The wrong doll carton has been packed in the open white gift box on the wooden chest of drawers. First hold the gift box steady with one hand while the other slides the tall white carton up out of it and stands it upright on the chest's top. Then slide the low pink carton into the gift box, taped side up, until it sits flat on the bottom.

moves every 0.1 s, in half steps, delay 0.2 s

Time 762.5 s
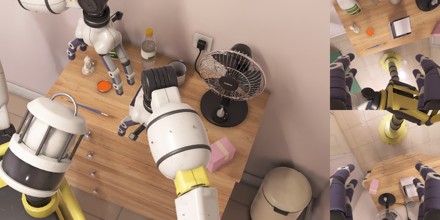C555 R518838453500600500423500564202t529383735i529616735m471616735r471384735e545777341 L469832529500600500577500436202t529617735i529383735m471383735r471617735e359779560

hold
L503502500500502500500
L508506501500506500500t500499500i500501500m500501500r500499500
L519514506500514503500t500488500i500512500m500512500r500488500
L529520508500522503500
R501504504502500499500 L538526511500528503500t500489500i500511500m500511500r500489500
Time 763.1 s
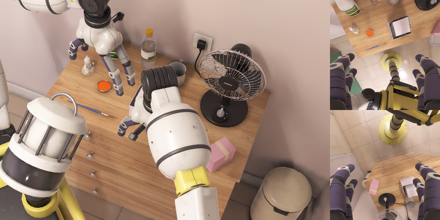C555 R518838453500600500423500564202t529383735i529616735m471616735r471384735e545777341 L471834530499600500574500432202t529614735i529386735m471386735r471614735e362779561

R496510511505498496500t500501500i500499500m500499500r500501500 L542532513498532504500t500494500i500511500m500511500r500489500
R490522523511496494500t500512500i500488500m500488500r500512500 L547534513498534504500t500495500i500511500m500511500r500489500
R488536537516494491500 L550534513500534503500t500495500i500511500m500511500r500489500
R483548548523492488500t500510500i500489500m500489500r500511500e501500492 L547534513500534503500t500493500i500511500m500511500r500489500
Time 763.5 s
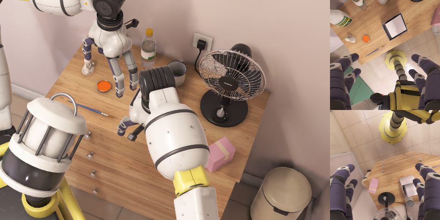C555 R517842457503600505422500562193t529390735i529609735m471609735r471391735e545777341 L481841533495600499552502415170t529600735i529404735m471404735r471596735e372781564

R479558558528490484500t500506499i500497499m500497499r500503499e499496488 L546534511500536503500t500492500i500511500m500511500r500489500
R476564565532490483500t500505500i500496500m500496500r500504500e498498491 L547534513500536503500t500492500i500511500m500511500r500489500
R476566568532490483500t500504500i500496500m500496500r500504500e501500494 L547534513500534500500t500492500i500511500m500511500r500489500
R475566566535488484500t500497501i500495501m500495501r500505501e500500497 L547534513500534500500t500492500i500504500m500504500r500496500
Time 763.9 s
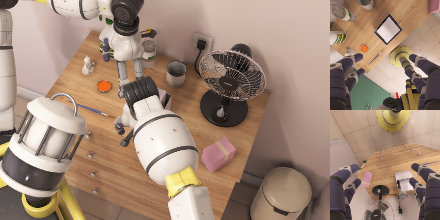C555 R513853469513597521418499558178t529399734i529602735m471602735r471398735e545776342 L490847535492600500530502405150t529592735i529416735m471416735r471584735e385783567

R476566568535488484500t500501501i500490501m500490501r500510501e497496502 L547534513501534502500t500491500i500505500m500505500r500496500
R479566566535488484500t500499500i500499500m500499500r500501500e492494509 L548534511500534503500t500491500i500504500m500504500r500496500
R479564566534488485500t500505500i500496500m500496500r500504500e486492515 L547532513500534503500t500502500i500501500m500501500r500499500
R475568566534486485500t500501499i500505499m500505499r500496499 L547534513498536501500t500499500i500506500m500507500r500493500
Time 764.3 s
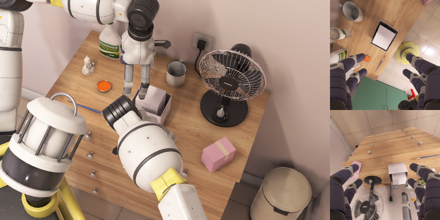C555 R509866485523587543414498551169t529400735i529594736m471594736r471406736e542775345 L500855538489599501504502400133t529581735i529423735m471423735r471578735e396786569

R475568566534486482500t500501499i500503499m500503499r500497499 L547534513500536500500t500496500i500501500m500501500r500499500
R478566564532488483500 L544536512501532502500e546522505
R478566564531488484500 L541536512501530502500t500497500i500502500m500501500r500499500
R487562562526490488500 L536542511500526500500t500496500i500507500m500506500r500493500
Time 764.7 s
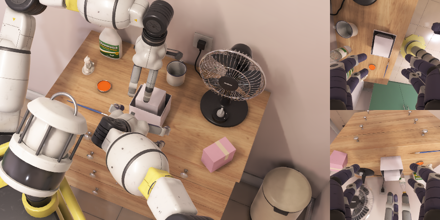C555 R505880501529572563410499543172t529401734i529598735m471598735r471402735e536773355 L510862540487599503477500403126t529577735i529425735m471426735r471574735e408791570

R495558561521492492500 L526546505500518500500t500499500i500502500m500502500r500498500
R502548553514494495500 L514546502502510499500i500497500m500498500r500502500
R511540544508496497500 L506544501i500495500
R512528533e508524531 L500536500
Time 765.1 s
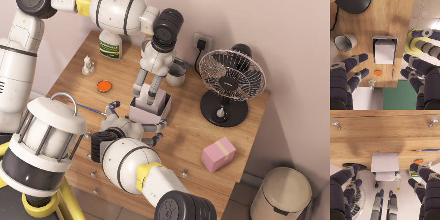C555 R503892514530560574408500538172t529401734i529598734m471598734r471402734e536780370 L516872542486599505463500407121t529575735i529428735m471428735r471572735e414795571

R510518523 L498524501
R506508511 L498512501499500498500
hold
hold
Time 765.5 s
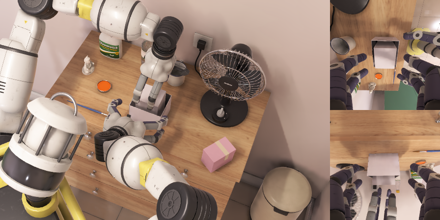C555 R505896519530559575407500537172t529401734i529598734m471598734r471402734e537783375 L516877542487599506463500407125t529575735i529425735m471425735r471575735e414797572

R500500500
Rt500502500i500499500m500499500r500501500 Lt500499500i500501500m500501500r500499500
R504504505i500498500m500498500 L502504499t500489500i500510500m500510500r500490500
R510508510t500503500 L503510498t500497500i500504500m500504500r500496500
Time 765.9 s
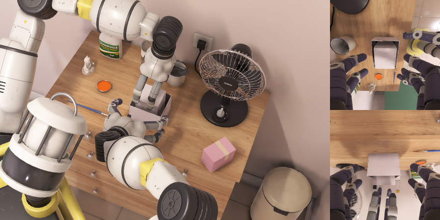C555 R505896519530559575407500537172t529401734i529598734m471598734r471402734e538784375 L516877542487599505463500407125t529575735i529425735m471426735r471575735e414797572

R516518521i500498501m500498501r500503501 L505518496t500496500i500504500m500504500r500496500e508512507
R521528532t500505501i500493501m500493501r500507501 L506528498t500496500i500505500m500505500r500495500
R522532539t500504500i500495500m500495500r500505500 L504532499t500496500i500505500m500505500r500495500
R517532540 L503532498t500496500i500505500m500505500r500495500
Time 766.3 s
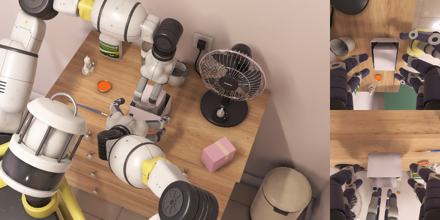C555 R508900524530559575407500537165t529405734i529595735m471595735r471405735e539787379 L517881542487599505463500407112t529569735i529431735m471432735r471568735e415798573

R515528536i500497499m500497499r500503499 L500528497
R514524532t500502500i500496500m500496500r500504500e500522527 L500528500t500495499i500506499m500506499r500494499
R511520524i500497500m500497500 L500522500t500498500i500503500m500503500r500497500
R508512517t500504500 L498514501t500495499i500507499m500507499r500493499
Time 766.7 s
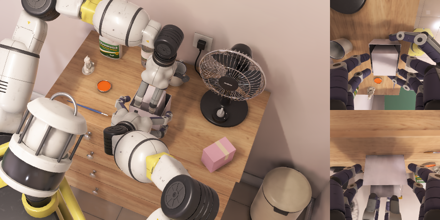C555 R512906532530559575407500537156t529408734i529589734m471590734r471410734e540793385 L517888541487599505463500407102t529564735i529437735m471437735r471563735e416800574

R503506508t500502500i500496500m500496500r500504500 L500506500t500501500i500498500m500498500r500502500
Rt500505501i500491501m500491501r500509501
Rt500501500i500497500m500497500r500502500 Lt500502500
R500500500r500501500 Lt500499500i500501500m500501500r500499500
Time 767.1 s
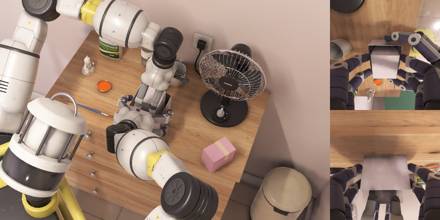C555 R513908534530559575407500537148t529412735i529585735m471585735r471415735e540795387 L517890542487599505463500407098t529562734i529439734m471439734r471561734e416801575

Rt500510499i500497499m500497499r500503499 Lt500488500i500512500m500512500r500488500
Rt500511500
Ri500495500m500495500r500504500 Lt500499500i500501500m500501500r500499500
Rt500498500 Lt500500499i500503500m500503500r500497500
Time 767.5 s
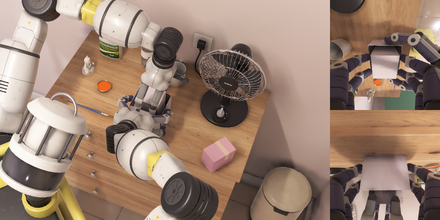C555 R513908534530559575407500537137t529419734i529582734m471582734r471419734e541795387 L517890542487599505463500407086t529556735i529444734m471444734r471556734e416801575

Rt500500501i500492501m500492501r500506501 Lt500497499i500507499m500508499r500493499
Rt500504501i500488501m500488501r500511501 Lt500493499i500511498m500511498r500490498
Rt500507500i500488500m500488500r500512500
Rt500507500i500490500m500490500 Li500509499
Rr500512500 Lm500509499r500491499
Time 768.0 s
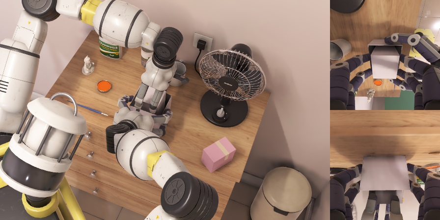C555 R513908534530559575407500537135t529419735i529579735m471579735r471419735e540795387 L517890542487599505463500407085t529555734i529445734m471445734r471555734e416801575

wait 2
L499498498t500492499i500513498m500513498r500487498
L499492498t500491499i500514498m500514498r500485498
L500480500m500515498
L500464500
R500500500 L500448500
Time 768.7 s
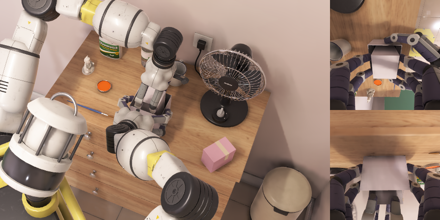C555 R513908534530559575407500537135t529419735i529579735m471579735r471419735e540795387 L517887541487599505463500407084t529555734i529446734m471445734r471554734e416800574

L500430500e498482487
L502418499
L502414499
L495414504500500500500e493482488
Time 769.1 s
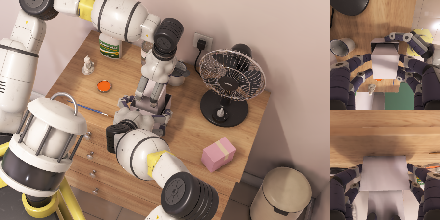C555 R513908534530559575407500537135t529419735i529579735m471579735r471419735e540795387 L517875541488599505463500407083t529555734i529446734m471446734r471554734e415796572

L486420508499500496500e477490500
L466438521497500490500
L444454532494500482500
L427472539489500476500e370522550
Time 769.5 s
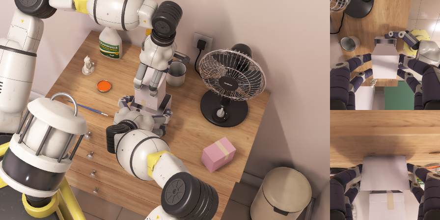C555 R513908534530559575407500537135t529419735i529579735m471579735r471420735e540795387 L514858543492600504462500407083t529555734i529446734m471446734r471554734e409794572

L419484545488500474500
L419490545486500475500
L421492544486498475500
L422492546486498475500
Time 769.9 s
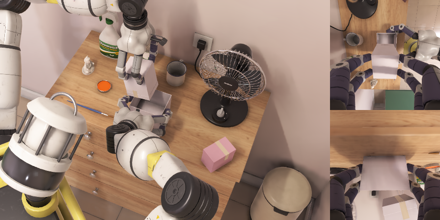C555 R513908534530559575407500537135t529419735i529579735m471579735r471420735e541795387 L499854552511599497462501407083t529555734i529446734m471446734r471555734e379802583

L422496543486500475500
L423502537488500477500
L426508535488500477500
L433516530489500478500
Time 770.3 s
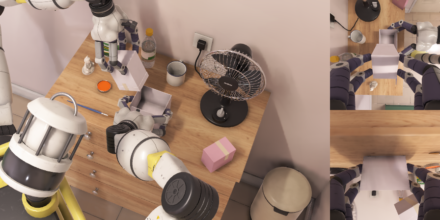C555 R513908534530559575407500537135t529419735i529579735m471579735r471419735e541795387 L482854560531594488463501407083t529555734i529446734m471446734r471554734e351823591

L434526525489500478500
L437532519489500478500
L440536517489502478500
L440542517489502478500
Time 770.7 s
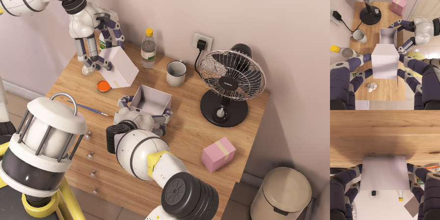C555 R512908534530559575407500537135t529419735i529579735m471579735r471419735e541795387 L469859566548586482463501407083t529555734i529446734m471446734r471554734e330850593

L442544516489500478500
L442542513489500478500e440640467
L441542514489502478500e431628451
L439546515489502478500e429618438
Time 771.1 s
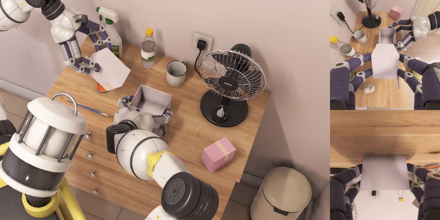C555 R513908534530559575407500537135t529419735i529579735m471579735r471419735e541795387 L457868568562574476463501407083t529555734i529446734m471446734r471555734e316882588

L439546515489500478500e432618429
L441544514489500478500e445620426
L441544514489500476500e457622419
L441546514489500476500
